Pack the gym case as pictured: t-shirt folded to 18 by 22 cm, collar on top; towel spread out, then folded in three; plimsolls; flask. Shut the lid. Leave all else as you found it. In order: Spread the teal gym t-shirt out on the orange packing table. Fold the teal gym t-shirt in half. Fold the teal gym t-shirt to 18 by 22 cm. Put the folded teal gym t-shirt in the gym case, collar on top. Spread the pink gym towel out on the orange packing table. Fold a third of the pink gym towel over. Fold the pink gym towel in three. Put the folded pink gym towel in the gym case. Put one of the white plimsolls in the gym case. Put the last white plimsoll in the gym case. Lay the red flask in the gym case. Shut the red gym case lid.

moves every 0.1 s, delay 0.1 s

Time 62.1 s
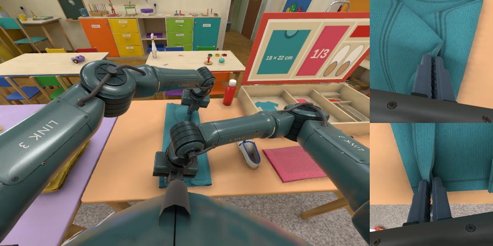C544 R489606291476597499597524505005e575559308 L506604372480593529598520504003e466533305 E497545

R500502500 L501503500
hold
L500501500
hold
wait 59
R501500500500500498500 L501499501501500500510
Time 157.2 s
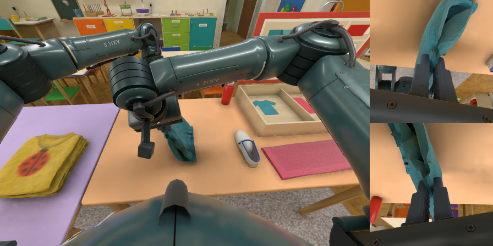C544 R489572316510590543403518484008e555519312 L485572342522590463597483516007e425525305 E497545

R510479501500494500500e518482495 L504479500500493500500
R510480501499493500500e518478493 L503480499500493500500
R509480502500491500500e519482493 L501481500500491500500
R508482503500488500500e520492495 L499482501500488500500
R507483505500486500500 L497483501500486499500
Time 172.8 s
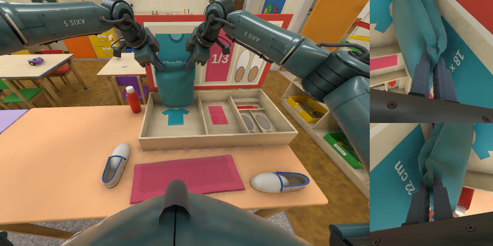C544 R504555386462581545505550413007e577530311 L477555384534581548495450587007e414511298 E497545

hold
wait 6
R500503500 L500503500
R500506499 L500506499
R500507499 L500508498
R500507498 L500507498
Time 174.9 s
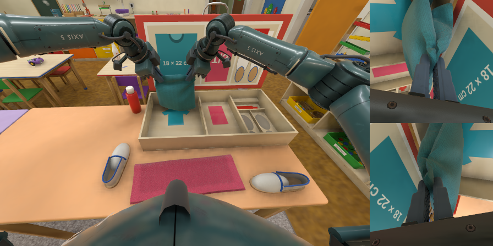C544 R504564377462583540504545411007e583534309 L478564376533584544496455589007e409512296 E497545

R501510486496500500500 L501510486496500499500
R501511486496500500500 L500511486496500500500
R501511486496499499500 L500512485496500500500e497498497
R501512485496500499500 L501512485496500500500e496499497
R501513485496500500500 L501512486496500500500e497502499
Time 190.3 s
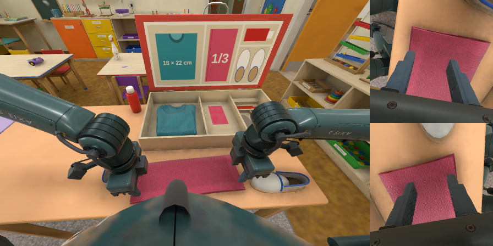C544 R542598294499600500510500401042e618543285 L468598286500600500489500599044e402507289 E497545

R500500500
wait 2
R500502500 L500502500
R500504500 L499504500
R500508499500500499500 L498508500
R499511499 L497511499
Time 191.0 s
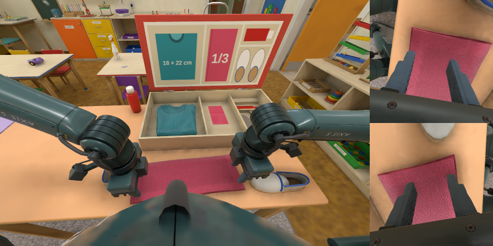C544 R542599294499600500510500401042e618544285 L468599286500600500490500599044e402507290 E497545

R499512499 L497512499500501501500
R499512499 L496512499
R500509499 L497509500
R500505499 L498506500
R500502500
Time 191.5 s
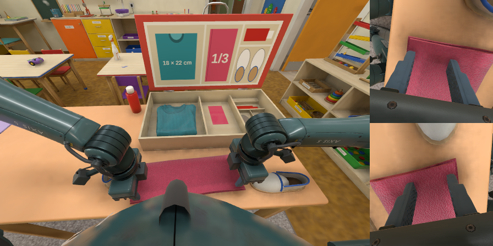C544 R542605293500600500510500401042e617547286 L466605286500600500490500600044e402511291 E497545

R500501500
hold
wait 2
R500501500 L500501500
R500502500 L500502500
R500502500 L500502500
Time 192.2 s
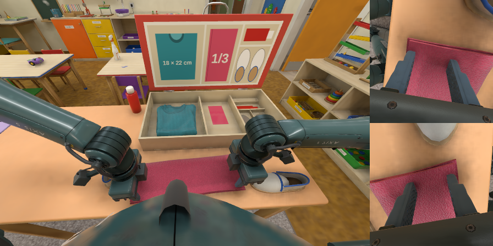C544 R542606293500600500510500400042e617547286 L466606286500600500490500600044e402512292 E497545

R500502500 L500502500
R500503500 L500502500
L501502500
R500502500 L501502500
R500502500 L500502500
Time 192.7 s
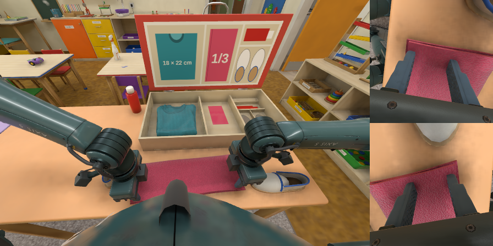C544 R542607293500600500510500400042e617548286 L466607286499600500490500600044e403512292 E497545

R500502500 L500503500
R500502500500499500495 L500503500500500500493
R500502501 L500502501
R500501503500500500490 L499501503500499500492
R500501504 L499501504
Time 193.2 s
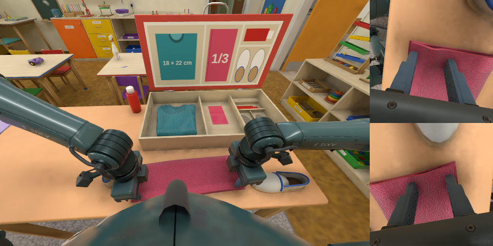C544 R542608293500600500511500401037e617548286 L466608286499600500491500600037e403513293 E497545

R499502504500500500492 L499502504500500500493
R499502504 L500502504
R500501504500500500494 L500502504500500500494
R500502504 L499502505
R500502504500500500493 L499502504500500500493
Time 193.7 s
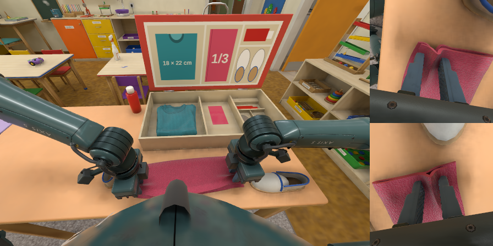C544 R542608295500600500511500401019e616548286 L466608288500600500490500599020e403513293 E497545

R500502504 L499501504
R500502504500500500494 L499502504500500500493
R500502505500500499494 L499502505500500500493
R500502505 L499502505
R500502504500500500500
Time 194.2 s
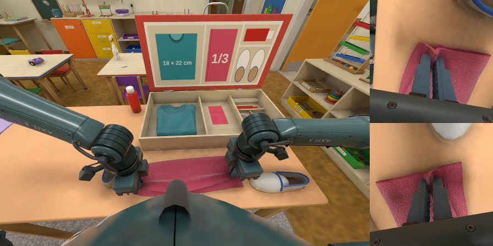C544 R542608297500600500511500401006e616548287 L465608290500600500490500600006e402513292 E497545

hold
L500502501500500500490
hold
hold
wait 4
R500498502 L500498502
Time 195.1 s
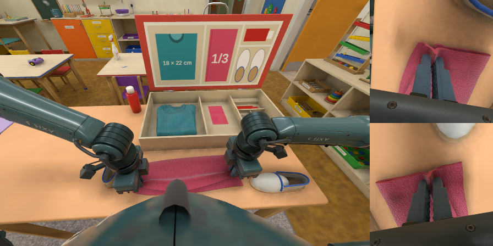C544 R542608298500600500511500401006e616548287 L465608290500600500490500599004e402513292 E497545

R499494503 L500493503
R499491504500501500490 L500491504
R499489504 L500489503
R499487505501500500500 L499487505501500500500
R499486506 L499486506502500500500
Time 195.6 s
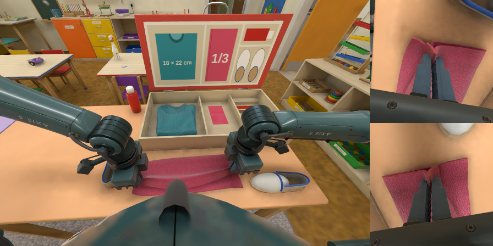C544 R541604299500600500510500400004e615546287 L465603292500600500490500599004e401511290 E497545

R499485508502500501500 L499485508502500500500
R499485510503500501500 L499485510502500501500
R499484512503500500500 L499484511503500501500
R499482512503500500500 L499482512503500500500
R499481511503500500500 L499481511503500500500e498488491
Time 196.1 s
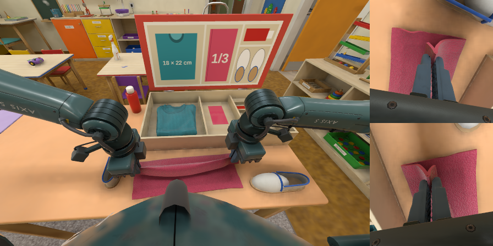C544 R541595304500600504510504401004e615543288 L465595297499600505490495599004e399507287 E497545

R499481509503500500500 L499482509503500501500
R499482507503500500500 L499482508504500501500
R499483507503500501500 L499482507503500500500
R500484505503500501500 L500484505503500500500
R500484505503500500500 L500485505
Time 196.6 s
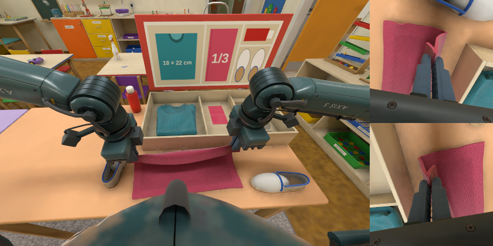C544 R540585309499600510510510401004e614539289 L464585301499600510490490599004e397502282 E497545

R500486503502500500500 L499487503502500501500
R499488503502500500500 L500487503502500500500
R500489502502500500500 L500489502502500500500
R500491502502500500500 L500491502502500500500
R500495501 L500495501
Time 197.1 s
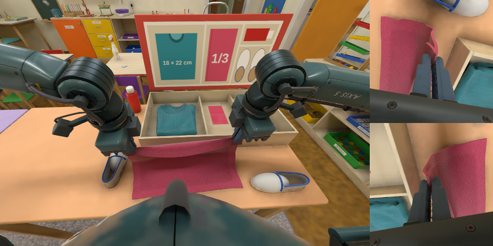C544 R540578310499599513510513401004e614535290 L464578303499599513490487599004e396499279 E497545

L500498500
hold
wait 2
R500495500 L500495500
R500490500 L500490500
R500486500e499490500 L500486500
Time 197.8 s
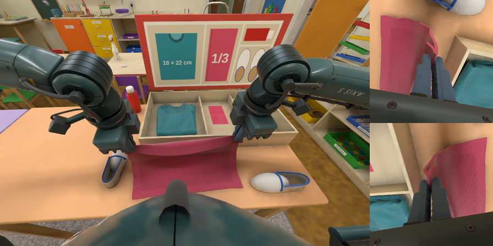C544 R540576310499599514510514402004e614534290 L464575303499599514490486599004e396498278 E497545

R500484500 L500484500
R499480500 L500480500e500490492
R499476500 L500477500
R500472500500501500500 L500472500
R500468500 L500469500
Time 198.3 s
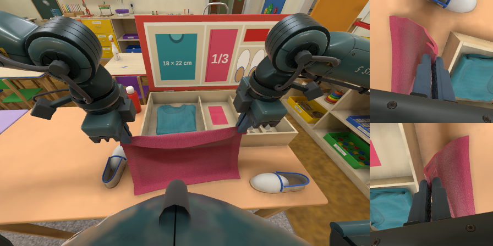C544 R540565310499599514510514401004e613529290 L464565303499599514490486599004e395495275 E497545

R500466501e496481500 L500467501500499500500
R500465501e498474496 L500465501
R500466501e497474495 L500465501
R500468501e498474493 L500468501
R500470502e497474492 L500471502
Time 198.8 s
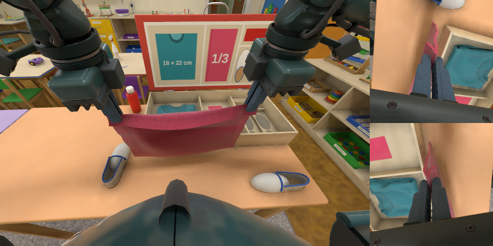C544 R540547311499599514510514401004e611518289 L464547303499599514489486598004e395490270 E497545

R500473502e497477492 L499475502
R500479502e497484495 L499479502
R500482502e498487495 L500482501
R500486501e498488495 L501486501
R500489501e499490495 L500489501
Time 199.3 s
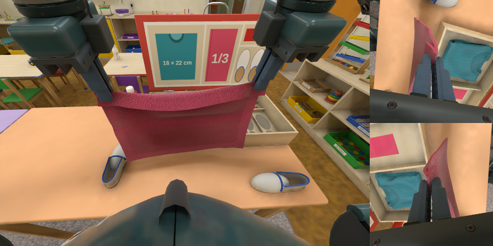C544 R540534312499599514509514401004e609507286 L464534304499599514489486598004e396487267 E497545

R500494501e499494497 L500493501
hold
R500500500
hold
hold
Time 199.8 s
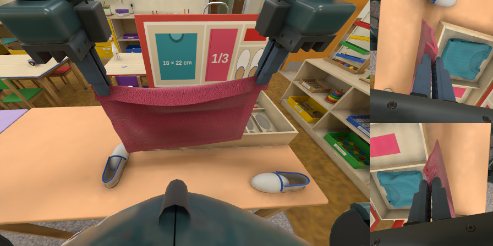C544 R540532312499599514510514401004e608504285 L464532304499599514490486598004e397486267 E497545

hold
hold
hold
hold
hold
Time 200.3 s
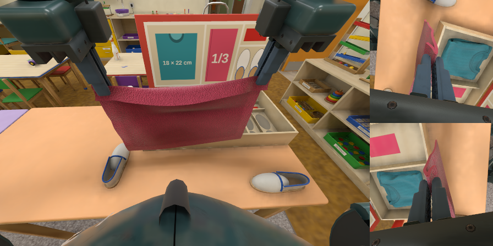C544 R540532312499599514510514401004e608504285 L464532304499599514489486598004e397486267 E497545

hold
hold
hold
hold
hold
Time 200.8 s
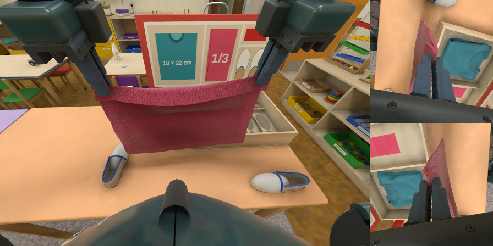C544 R540532312499599514510514401004e608504285 L464532304499599514489486598004e397486267 E497545

hold
hold
hold
hold
hold
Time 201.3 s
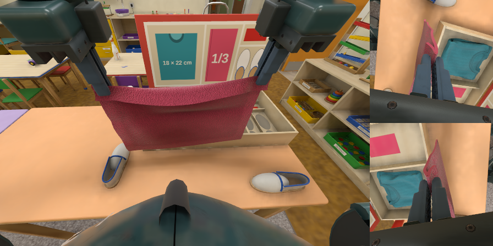C544 R540532312499599514510514401004e608504285 L464532304499599514489486598004e397486267 E497545

hold
hold
hold
hold
hold
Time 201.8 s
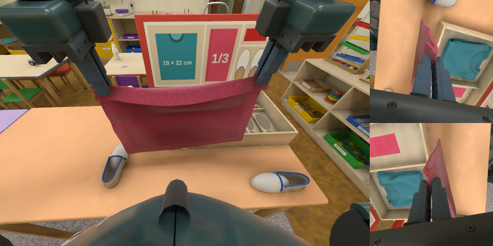C544 R540532312499599514510514401004e608504285 L464532304499599514489486598004e397486267 E497545

hold
hold
hold
hold
hold
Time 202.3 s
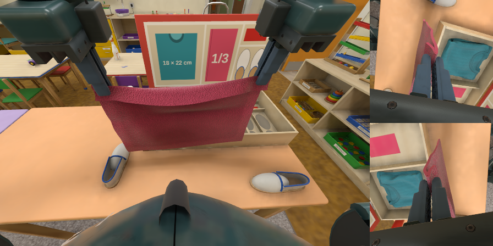C544 R540532312499599514510514401004e608504285 L464532304499599514489486598004e397486267 E497545

hold
hold
hold
hold
hold
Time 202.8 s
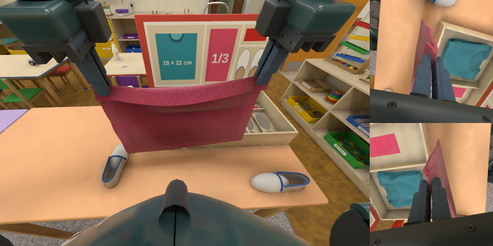C544 R540532312499599514510514401004e608504285 L464532304499599514489486598004e397486267 E497545

hold
hold
hold
hold
hold
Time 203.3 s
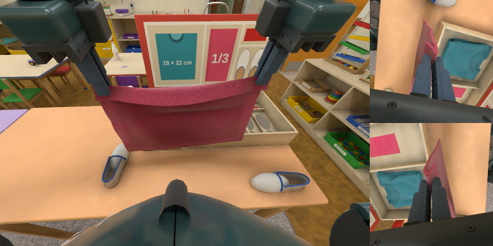C544 R540532312499599514510514401004e608504285 L464532304499599514489486598004e397486267 E497545

B500502500
B500505500
B499508500
B499510500
B499512500
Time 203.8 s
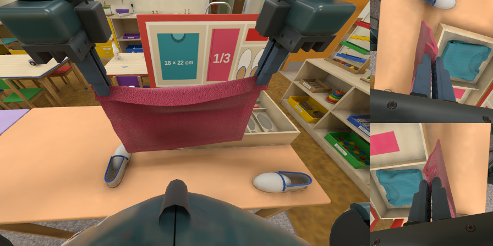C544 R540532312499599514510514401004e609504285 L464532304499599514489486598004e397486267 E497545

B499515500
B498518500
B498521500
B498523500
B498525500
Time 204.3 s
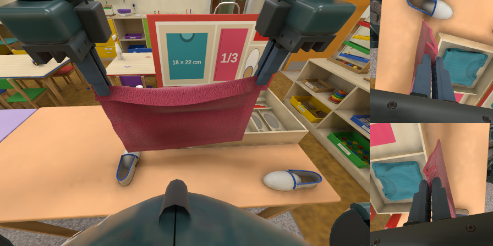C544 R540532312499599514510514401004e610504285 L464532304499599514489486598004e398486267 E497545

B497527500
B497528500
B497530500
B498532500
B497535499
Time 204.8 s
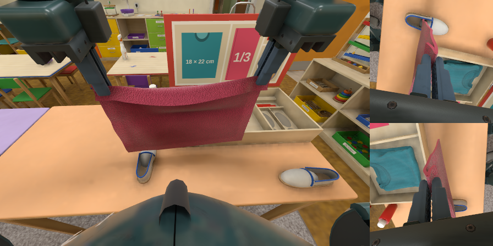C544 R540532312499599514510514401004e610504285 L464532304499599514489486598004e398486267 E497545

B497536499
B497537500
B497538500
B496538500
B496539500
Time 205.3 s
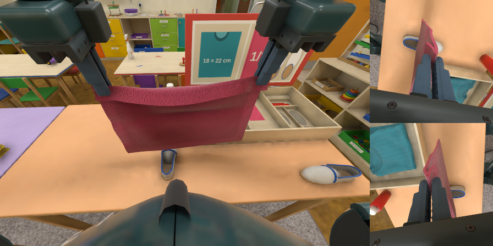C544 R540532312499599514510514401004e611504285 L464532304499599514489486598004e399486267 E497545

B496539500
B497540500
B497540500
B497540500
B496539500
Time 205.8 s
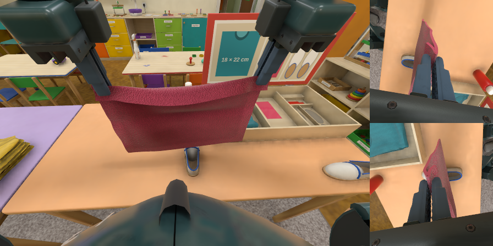C544 R540532312499599514510514401004e611504285 L464532304499599514489486598004e399486267 E497545

B496539500
B497538499
B497538499
B497536500
B497535500
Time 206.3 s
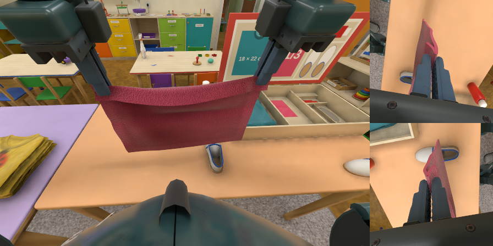C544 R540532312499599514510514401004e611504285 L464532304499599514489486598004e399486267 E497545

L500500500 B497534500
B497532500
B497531500
B497528500
B498526500
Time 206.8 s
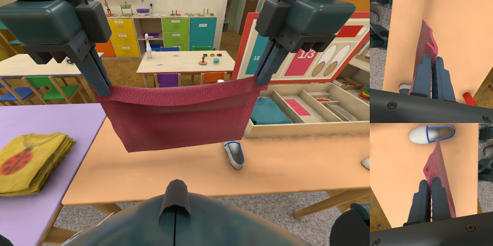C544 R540532312499599514510514401004e610504285 L464532304499599514489486598004e398486267 E497545

B498524500
B498523500
B498520500
B498517500
B499514500
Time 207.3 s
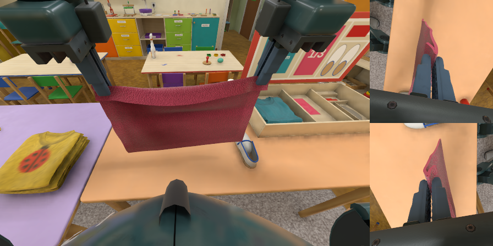C544 R540532312499599514510514401004e610504285 L464532304499599514489486598004e398486267 E497545

B499512500
B499510500
B499507500
B500504500
hold
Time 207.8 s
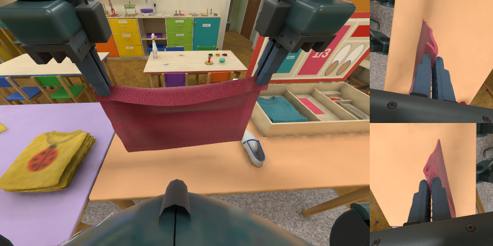C544 R540532312499599514510514401004e609504285 L464532304499599514489486598004e397486267 E497545

hold
hold
hold
hold
R497500512 L496500513501500500500
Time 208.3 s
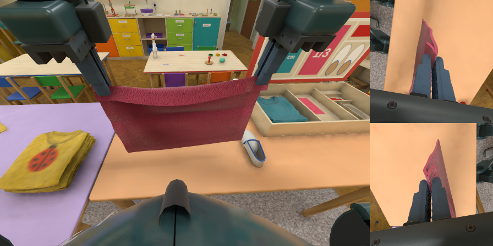C544 R540532312499599514510514401004e608504285 L464532304499599514489486598004e397486267 E497545

R493500524501501500500 L493500526501501500500
R492502529502501500500 L492502532501501500500
R492502528 L492502531502501500500
R493502527502501500500 L493501530503501500500
R493502526502501500500 L493502530e505502508
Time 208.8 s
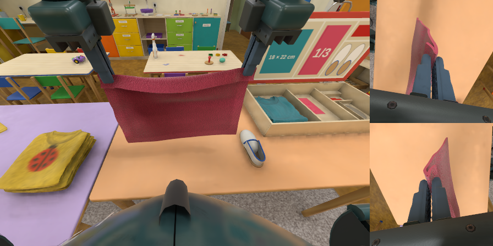C544 R536533324499599515508515401004e604504290 L461533318499599515491485598004e397489271 E497545

R493503526502501500500 L493503530502501501500
R494503526502501500500 L493503529502501501500
R494503526502501501500 L494503528502501500500
R494504526503500501500 L495504527502501500500
R495505526503501500500 L495504527502501500500
